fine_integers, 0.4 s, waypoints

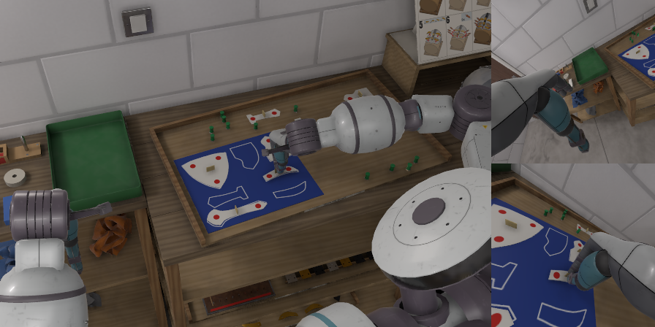R 768 -62 40, 0 0 -100, 97 -26 0, 0, tips 21 47 153, 25 64 155, 9 56 78. L 562 562 309, 0 0 -100, -100 0 0, 119, tips 21 14 152, 30 -130 154, 6 -130 154. Base. Camera -179 544 1221, 61 -32 -72, -45 -89 1
76751,-6236,4017,24901,19073,18,0,2130,4699,15281,2516,6352,15481,863,5619,7829,56152,56242,30916,22209,-22209,-7,11900,2137,1354,15193,2990,-12960,15359,576,-13011,15448,0,0,0

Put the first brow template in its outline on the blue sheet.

76748,-6237,3517,24911,19070,-11,0,2331,5875,14891,2693,5287,15115,865,5622,7819,56104,56260,30983,22217,-22204,-6,11900,2136,1351,15194,2990,-12957,15361,575,-13008,15449,3,-7,0
